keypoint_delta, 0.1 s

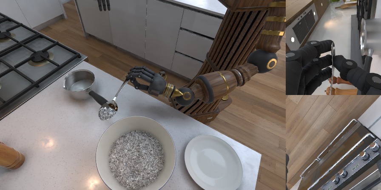R -220 403 1000, 0 100 0, 20 0 -98, 126, tips 0 -75 145, 23 74 147, 0 74 147, -23 74 147. L -37 466 461, -93 -18 32, -23 97 -11, 0, tips 0 8 144, 23 -8 147, 0 -6 146, -23 -5 146. Camera 598, 2 79 61, 100 -2 0

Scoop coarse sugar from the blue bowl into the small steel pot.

R500500500 L477499534502500506503500506t500475486i500524486m500517492r500517491
